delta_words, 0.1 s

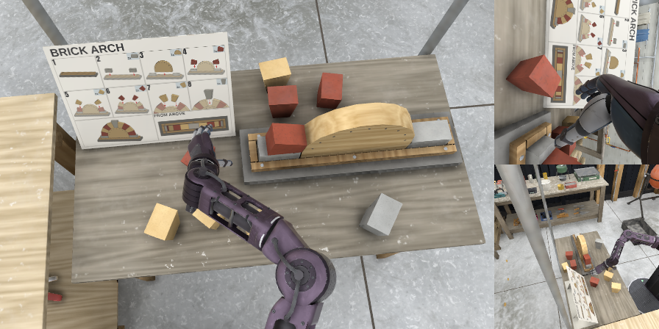R -74 958 359, 50 78 38, -64 4 76, 76, tips 13 -5 105, 17 83 105, 3 83 105, -11 84 103, -23 83 89. Base. Camera 1873, 0 95 32, 100 0 0

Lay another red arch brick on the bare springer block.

R left 34 down 15 near 13 tipnear 3 ccw 9 tipleft 4t500500500m500500500r500500500l500502500 B500500500
